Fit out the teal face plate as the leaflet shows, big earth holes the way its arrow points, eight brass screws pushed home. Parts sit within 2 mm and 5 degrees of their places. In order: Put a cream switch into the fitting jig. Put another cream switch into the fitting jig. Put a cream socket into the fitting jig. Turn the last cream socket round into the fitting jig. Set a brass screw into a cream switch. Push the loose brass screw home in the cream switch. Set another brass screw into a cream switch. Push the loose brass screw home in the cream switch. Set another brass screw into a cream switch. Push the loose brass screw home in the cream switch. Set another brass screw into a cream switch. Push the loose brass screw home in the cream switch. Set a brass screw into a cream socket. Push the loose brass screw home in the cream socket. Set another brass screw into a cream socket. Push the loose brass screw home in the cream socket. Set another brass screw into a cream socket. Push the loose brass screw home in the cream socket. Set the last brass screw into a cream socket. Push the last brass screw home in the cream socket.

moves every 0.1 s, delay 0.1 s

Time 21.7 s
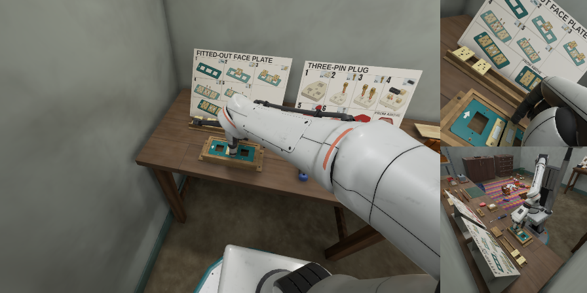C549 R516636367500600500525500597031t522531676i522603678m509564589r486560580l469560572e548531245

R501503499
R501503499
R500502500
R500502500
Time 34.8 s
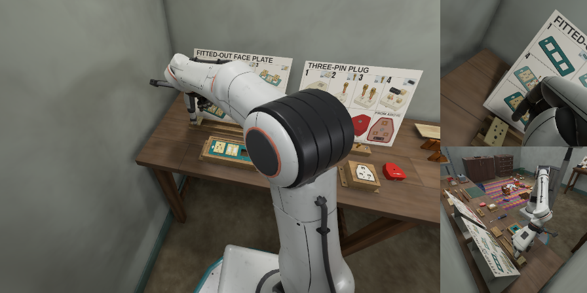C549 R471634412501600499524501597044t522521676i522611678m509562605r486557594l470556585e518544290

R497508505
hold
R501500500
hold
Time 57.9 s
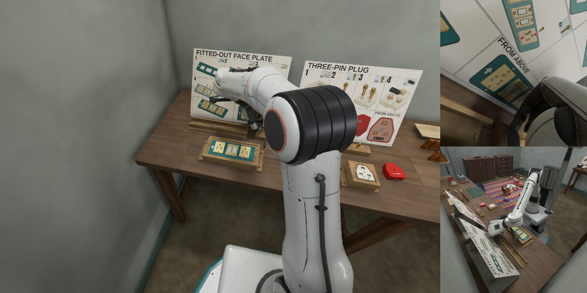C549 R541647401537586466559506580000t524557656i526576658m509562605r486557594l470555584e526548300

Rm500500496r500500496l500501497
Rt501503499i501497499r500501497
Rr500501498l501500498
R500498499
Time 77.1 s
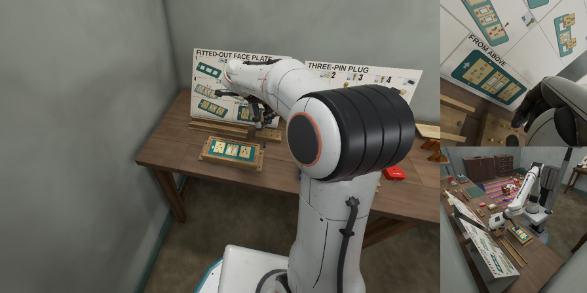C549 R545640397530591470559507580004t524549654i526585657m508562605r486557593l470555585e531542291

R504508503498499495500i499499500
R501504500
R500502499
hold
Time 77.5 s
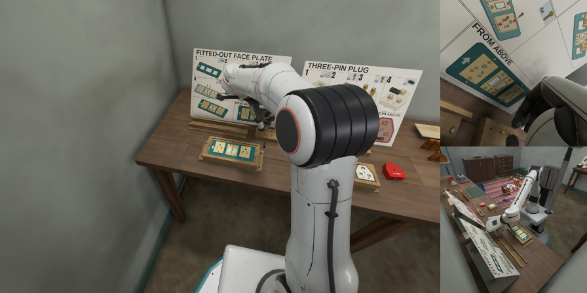C549 R548643399537586466560506580003t524549654i525585657m509562606r486557593l470555585e529546297

R500499499500500500500
hold
hold
hold
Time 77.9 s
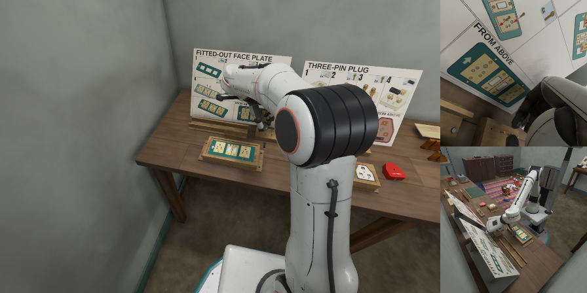C549 R548643399537586466560506580003t524549654i525585657m509562606r486557593l470555585e529546297

hold
hold
R501499498
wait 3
R499502500
R499505501
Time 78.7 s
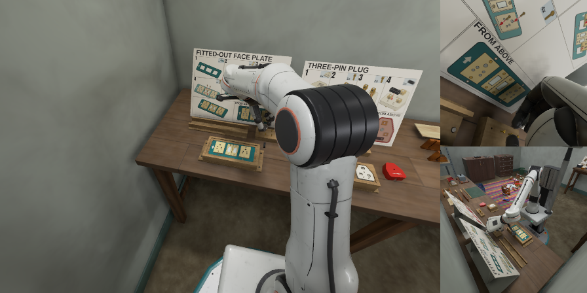C549 R548643399537586466560506580003t524549654i525585657m509562606r486557593l470555585e529546297

R499507501
R500506500
R500504499
R501502499
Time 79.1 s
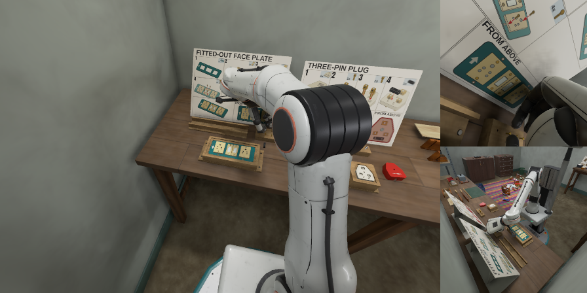C549 R547647400537586466560506580003t524549654i525585657m509562606r486557593l470555585e529547299

hold
hold
R500499499t500502500i500497499
Rt501504500i501494499
Rt500504500
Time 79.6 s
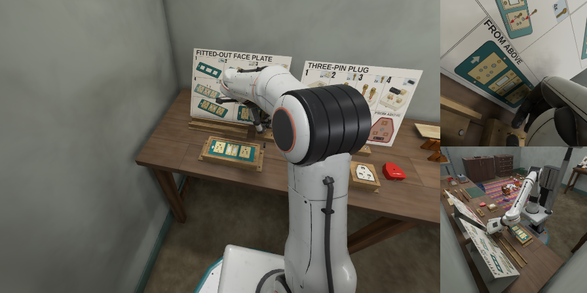C549 R547647400537586466560506580001t524550654i525583657m509562606r486557593l470555585e529547299

R501499499t500504500i501495500
Rt500503500i501496500
Rt500503500i500496500
Rt500503500i500496500
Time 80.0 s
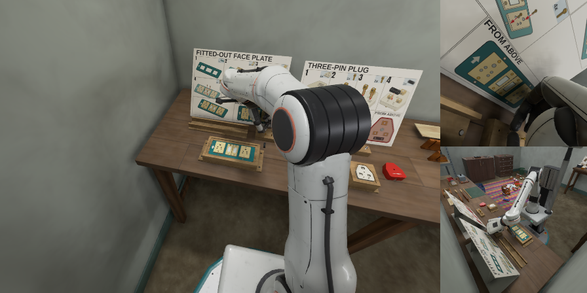C549 R547647400537586466560506580000t525554654i527577656m509562606r486557593l470555585e529547299

Rt500504500
Rt499500500i500499500
Rt500501499i500498499m500500498r500501499l500500499
Rm500500496r499501497l500501497
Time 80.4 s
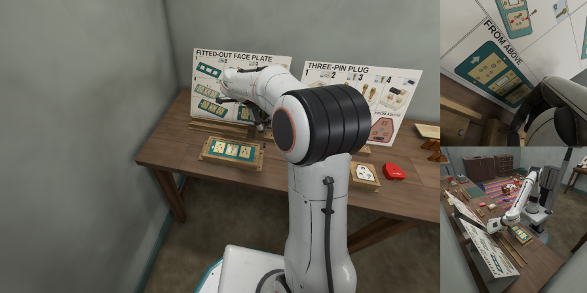C549 R547647400537586466560506580000t524556655i526576657m509562606r486557593l470555585e529547299

Rm500500496
Rm500500497r500500497l501501497
hold
Rm500500498
R501498499
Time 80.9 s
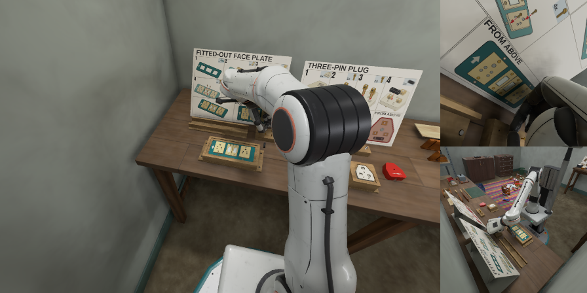C549 R547647400537586466560506580000t524555655i526575657m509562601r486557589l470557581e529547299

R501496499
R501492499
R500489499
R500483498
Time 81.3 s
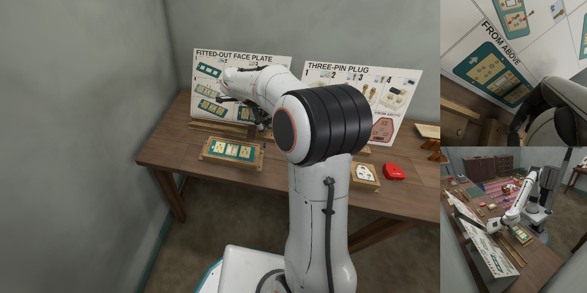C549 R547645400537586466560506580000t524555655i526575657m509562600r486557589l470557580e529546298

R498478496
R487482487
R475490477501500501500
R468497470
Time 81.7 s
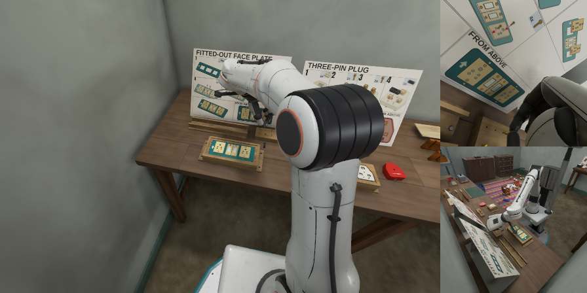C549 R545638397537587466560506580000t524555655i526575657m509562600r486557589l470557580e529544294

R466499469500500501500
R464500468500500502500
R465499468
R465499467
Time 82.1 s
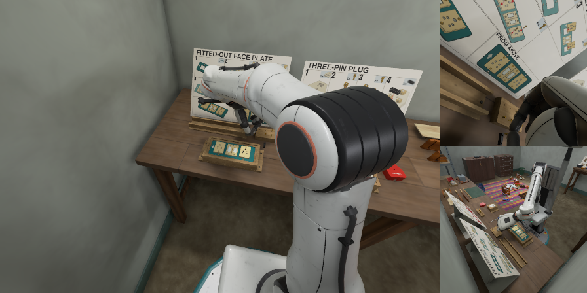C549 R530637385536588468559505581000t524555655i526575657m509562600r486557589l470557580e526540285

R465500467499501502500
R468499470500501502500
R470499472
R475500476499500502500
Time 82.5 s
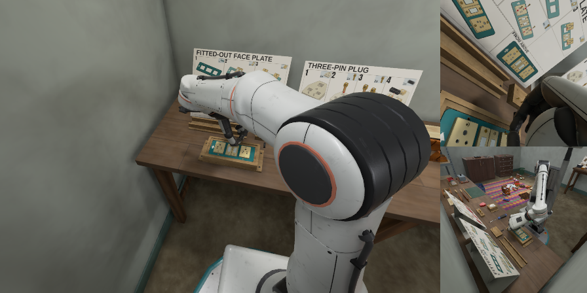C549 R521636371534589469559505580000t524555655i526575657m509562600r486557589l470557580e531536277

R481501482
R489502489
R495504495
hold
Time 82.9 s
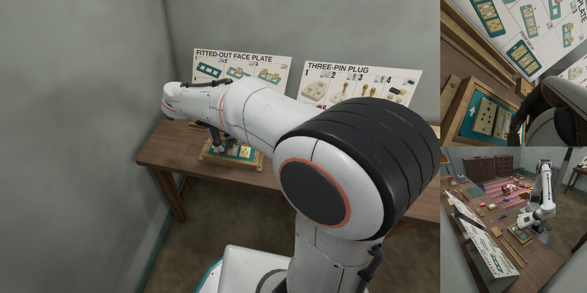C549 R512636363533589469559506581000t524555655i526575657m509562600r486557589l470557580e530535274

R500501499
hold
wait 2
R500500500
R499501500
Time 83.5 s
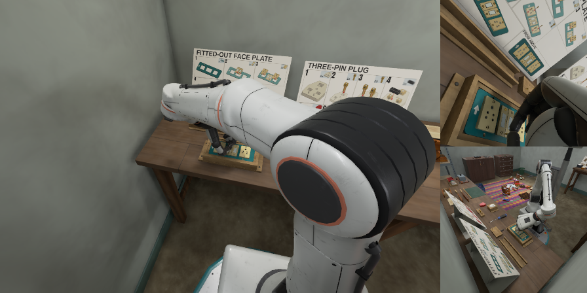C549 R512637363533589468559507580000t524555655i526575657m509562600r486557589l470557580e530536275

R499501500
R500502500
R501503500
hold
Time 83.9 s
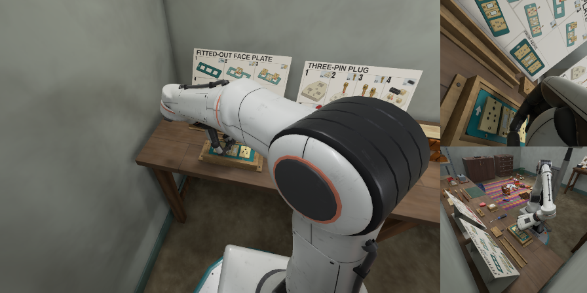C549 R511638363533589468559507580000t524555655i526575657m509562600r486557589l470557580e529536275

R502502499
hold
R502502499
hold
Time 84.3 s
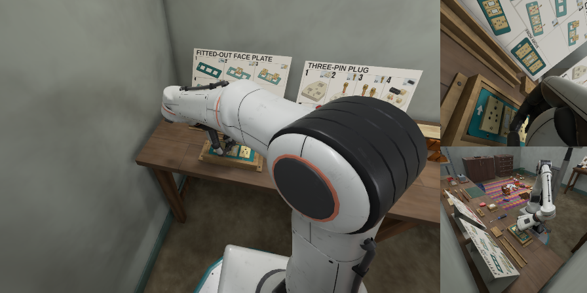C549 R512639363533589468559507580000t524555655i526575657m509562600r486557589l470557580e529536276

R501501500
hold
hold
hold
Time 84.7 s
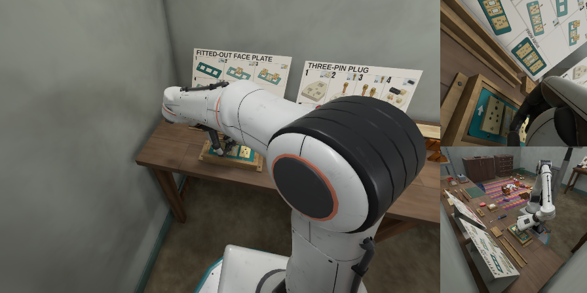C549 R512640363533589468559507580000t524555655i526575657m509562600r486557589l470557580e529536276

hold
R500501499501500500500t500503499i500498499r500501499l500500499
R499501499502500501500m500500499r500501498
R500501499503500504500m500500498l500500498
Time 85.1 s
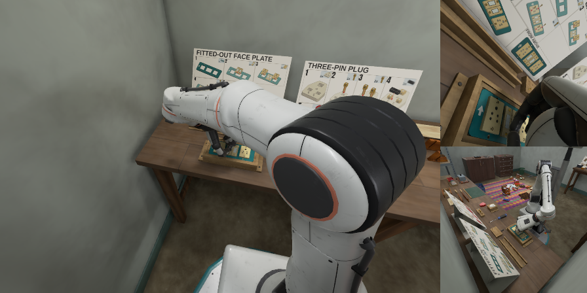C549 R512640363533589469559506580000t524555655i526575657m509562600r486558589l470557580e529536276

R501501498505500507500r499500498
R502501498508500510500
R503501498511499512500
R503500497512499513500
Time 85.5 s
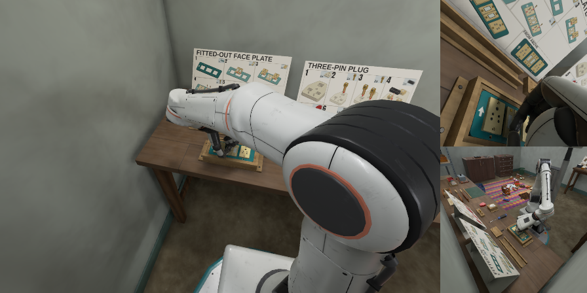C549 R511641363524594476559506581000t523556655i526575657m510562598r486558587l469557578e533534271

R503500497511500513500
R501501498507500508500
R500501499
R500502500
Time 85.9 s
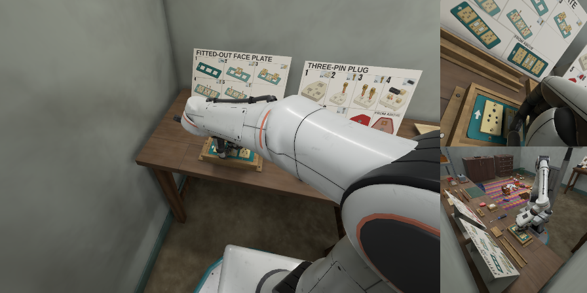C549 R511642363508599490557503582000t523556655i526575657m510562598r486558586l469557578e540531260

R502503501
R503503500
R504504499
R502504498
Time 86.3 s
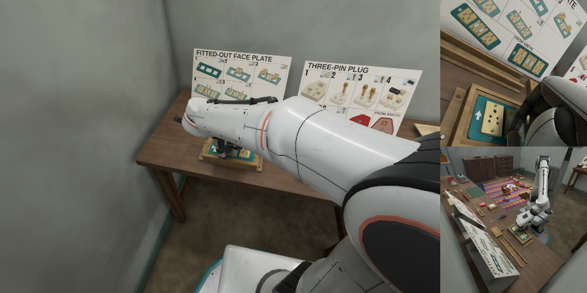C549 R511642364508599491557503582000t523556654i526575657m510562598r486558586l469557578e540531260

R501505497
R500506498
R500506500
hold
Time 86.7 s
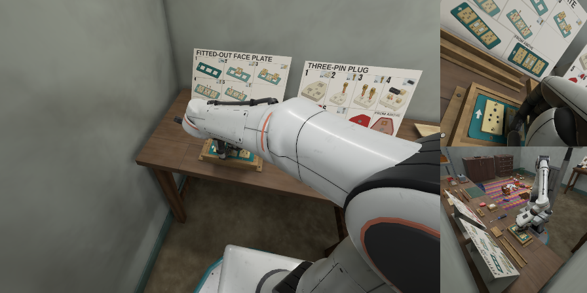C549 R511643363508599491557503582000t523556654i527575656m510562598r486558586l469557578e540531260

R502504500t501502500m500500499
R502502499t500501500i500499500
R502500499t500499500i500501500m500500501
R502499499i500502500m500500501
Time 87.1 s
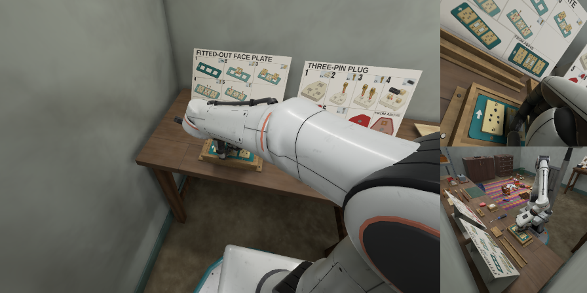C549 R511643364508599491557503582000t523556654i527575656m510562597r486558586l469557578e540531260

R501498499t500498500i500503500
R500496499t500497500i499503500
R500494498t501493500i499508500m500500502r500500502l500499502
R499495495502500502500t501496500m499500503r500500503l501499503
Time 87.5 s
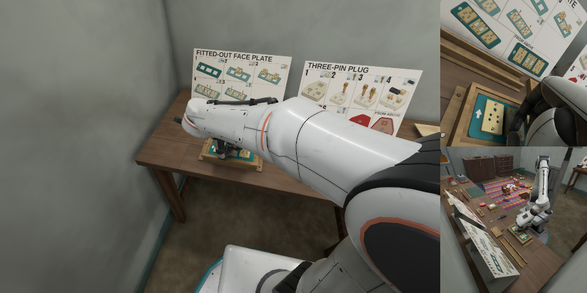C549 R511642363508599491557503582000t523553654i526578656m510562598r486558587l469557578e541531259

R498496492505500505500m499499505l501499504
R499498492507500506500m499499504r500500503
R500499493506500505500t500499500m500500503r500500503l500500503
R500501496503500503500m500501502r500500503
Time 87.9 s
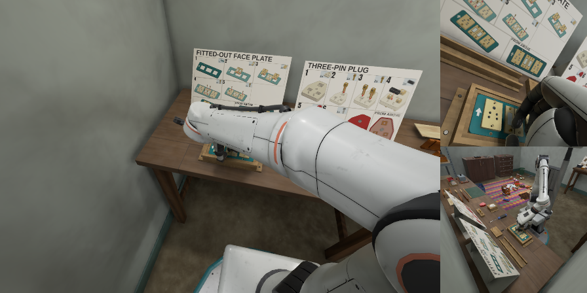C549 R509641361502600498557500582002t524549654i526584656m509561603r486558591l470555583e545531253

R500502499
R500504500m500500501
R501505499r500499501
R501505499
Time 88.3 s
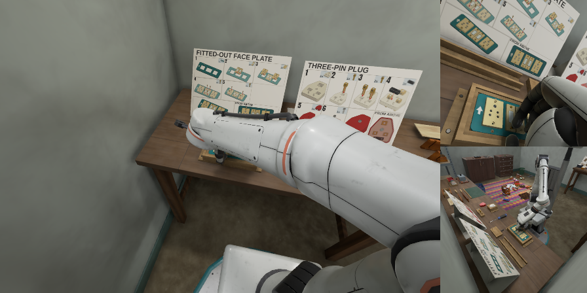C549 R509642360500600500557500582003t524549654i526584656m509562605r486558593l469555584e545531253

R501506499i499500501
Ri499501502
hold
hold
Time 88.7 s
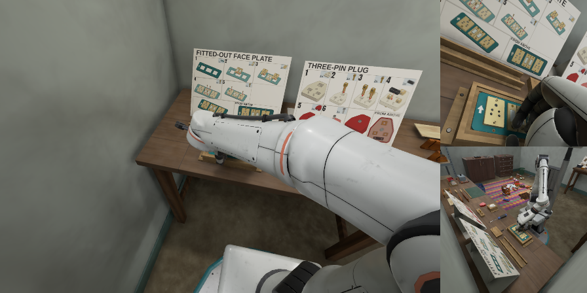C549 R509643360500600500557500582003t524548654i526583655m509562605r486557594l469555584e545531253

R501495499i499502503
R502488500
R508485505498500498500
R515487511497500496500i500499499
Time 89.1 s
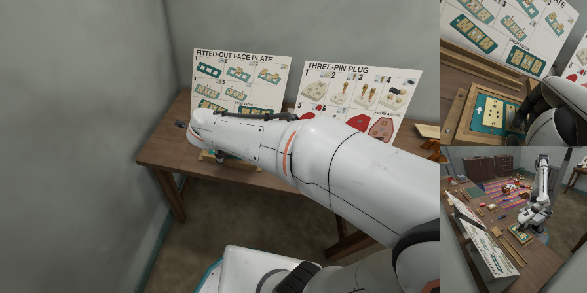C549 R510640361500600500557500582004t524548654i525585658m509562605r486557594l469555584e545531252

R524493519495500494500
R532497525494500493500
R538500529493501492500
R540500530494501492500
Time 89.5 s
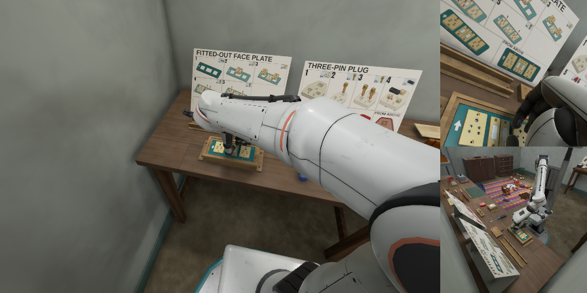C549 R521637369509599491557502582004t524548654i525585657m509562605r486557594l469555584e542531261

R541500531494500492500
R541500530494500492500
R541500530495500491500
R541500530495500491500
